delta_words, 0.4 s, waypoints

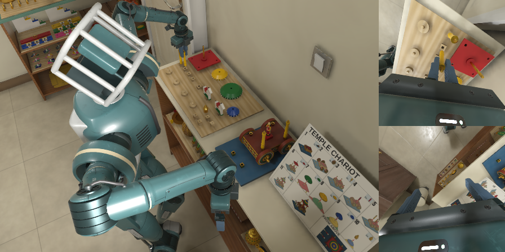R 12 893 456, 0 100 0, 11 0 99, 110. L -129 1113 1451, -1 100 1, 75 0 66, 14. Base. Camera 1238, -7 76 65, 100 9 0

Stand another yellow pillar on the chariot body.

R right 0 L right 93 up 27 near 118 tipnear 7 cw 16 close 6 B500500500
